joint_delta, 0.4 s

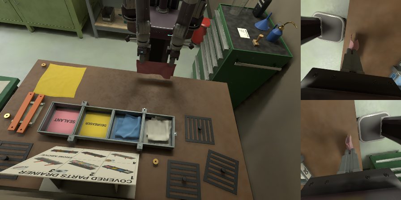R joints -21 7 39 116 0 18 -69, 322 -90 144, 1 0 -100, -100 0 -1, 3. L joints -21 10 34 120 0 16 -69, 315 93 145, 1 0 -100, 100 0 1, 3. Torso joints 807. Base. Camera 1019 -28 812, -53 2 -85, -9 99 8

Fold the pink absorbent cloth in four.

R461455535573498441540499 L463459536571512439530499
